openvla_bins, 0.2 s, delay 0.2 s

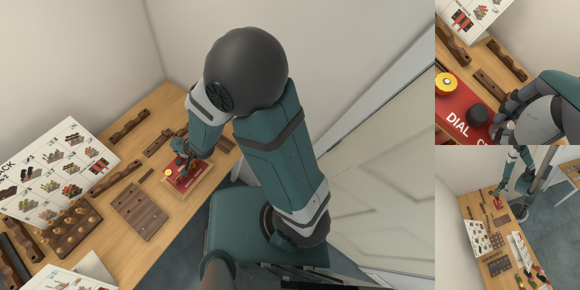R -137 38 784, 3 41 91, -78 -56 28, 7, tips 15 34 123, 23 53 124, 8 60 126. Base. Head 4 64. Camera 929, 0 -44 -90

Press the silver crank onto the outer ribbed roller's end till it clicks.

128 128 128 128 128 128 0 128 131 127 127 127 127 128 127 128 128 128 128 128 128
